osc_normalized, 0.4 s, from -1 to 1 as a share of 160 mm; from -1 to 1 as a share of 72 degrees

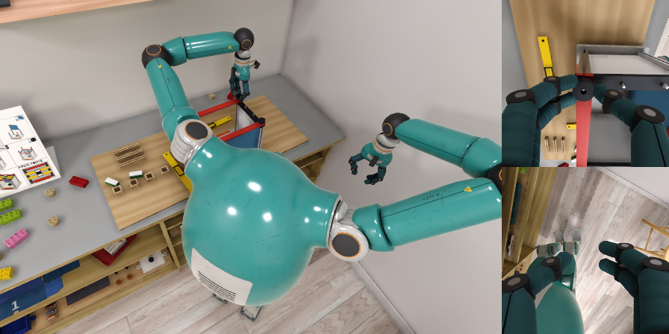R 297 -242 265, 3 1 -100, -6 -100 -1, 31, tips 0 -25 145, 12 23 147, -12 23 147. L 428 308 264, -2 1 -100, -48 -88 0, 17, tips 0 17 145, 12 -16 145, -12 -17 146. Base. Camera -393 -124 1001, 56 23 -79, 48 -88 8

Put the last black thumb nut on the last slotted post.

[0.000, 0.000, 0.000, 0.000, 0.000, 0.000, 0.52, 0.000, 0.000, 0.000, 0.000, 0.000, 0.000, 0.000, 0.000, 0.000, -0.009, 0.004, -0.002, -0.002, -0.002, -0.666, 0.97, 0.000, 0.000, 0.000, 0.000, 0.000, 0.000, 0.000, 0.000, 0.000, 0.000, 0.000, 0.000]
